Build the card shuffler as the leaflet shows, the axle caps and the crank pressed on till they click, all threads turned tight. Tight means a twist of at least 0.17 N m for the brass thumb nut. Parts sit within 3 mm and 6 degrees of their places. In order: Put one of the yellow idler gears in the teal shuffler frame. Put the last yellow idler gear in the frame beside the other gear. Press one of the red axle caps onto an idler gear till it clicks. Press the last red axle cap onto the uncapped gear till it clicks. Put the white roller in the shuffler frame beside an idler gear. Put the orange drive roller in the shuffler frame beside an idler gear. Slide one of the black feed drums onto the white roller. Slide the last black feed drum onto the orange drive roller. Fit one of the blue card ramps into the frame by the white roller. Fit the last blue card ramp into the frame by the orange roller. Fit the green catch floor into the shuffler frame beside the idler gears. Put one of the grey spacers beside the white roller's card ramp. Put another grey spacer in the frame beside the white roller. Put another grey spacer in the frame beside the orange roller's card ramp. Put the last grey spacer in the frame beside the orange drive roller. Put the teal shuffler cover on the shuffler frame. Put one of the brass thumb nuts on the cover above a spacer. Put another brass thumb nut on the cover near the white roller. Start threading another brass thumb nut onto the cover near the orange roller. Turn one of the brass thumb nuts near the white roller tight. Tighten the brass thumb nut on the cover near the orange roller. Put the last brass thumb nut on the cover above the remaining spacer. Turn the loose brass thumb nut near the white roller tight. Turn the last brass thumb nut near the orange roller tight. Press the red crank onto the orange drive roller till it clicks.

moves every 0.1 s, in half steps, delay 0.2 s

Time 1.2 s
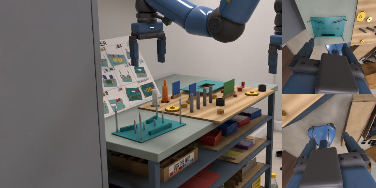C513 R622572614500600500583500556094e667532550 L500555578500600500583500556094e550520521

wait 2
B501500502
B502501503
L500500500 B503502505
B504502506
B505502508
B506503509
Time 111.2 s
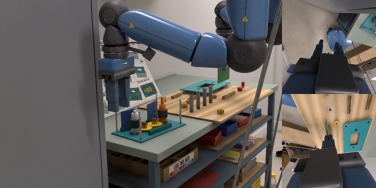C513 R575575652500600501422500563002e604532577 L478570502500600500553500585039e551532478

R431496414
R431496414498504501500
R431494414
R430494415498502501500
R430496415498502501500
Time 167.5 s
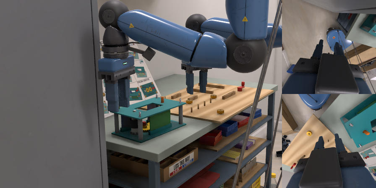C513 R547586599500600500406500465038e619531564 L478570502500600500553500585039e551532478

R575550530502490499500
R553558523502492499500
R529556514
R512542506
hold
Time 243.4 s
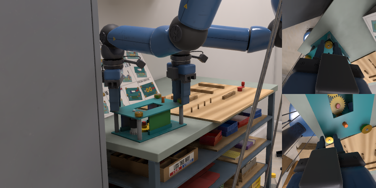C513 R527590584500600500427500569031e606532571 L472589569500600500488500599031e524523509

R500500500500394500500 L500500500500394500500
R500500500500394500500 L500498500500394500500
R500498500501394502500 L500498500500394500500
R500498500501402502500 L500500500500400500500
R502500499500438500500 L500500500500438500500
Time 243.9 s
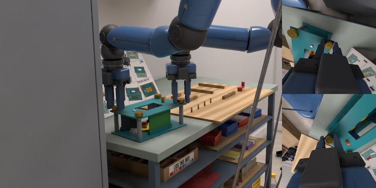C513 R527590584500600500403500474031e606532571 L472589570501600500409501542031e524523509

hold
hold
hold
R500500500500500500469 L502500499498500501469
hold
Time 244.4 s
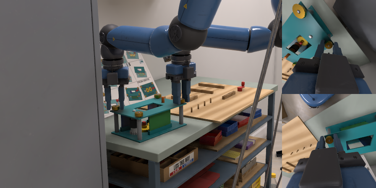C513 R527590584500600500420500440031e606532571 L472589570501600500400501506031e524523509

hold
hold
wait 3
L500500500
R500500500500524500500 L500502500502524499500
R500500500500568500500 L500502500502568499500
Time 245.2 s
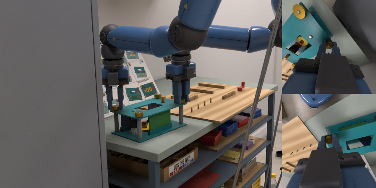C513 R527590584500600500420500440023e606532571 L472589569500600499400500505023e524523509

R500500500500598500500 L500502500500598500500
R501500502500606500500 L500502500500606500500
R501500502500606500500 L500500500500606500500
R501500502500606500500 L500500500500608500500
R503500500500606500500 L500500500500608500500
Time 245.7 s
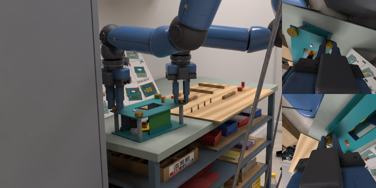C513 R527590584500600500401500511023e606532571 L472589569500600500431500572023e524523509

R503500500500606500500 L501500502500606500500
R503500500500606500500 L500500500500606500500
R503500500500608500500 L502500499500606500500
R503500500500608500500 L502500499500606500500
R503500500500606500500 L500500500500606500500
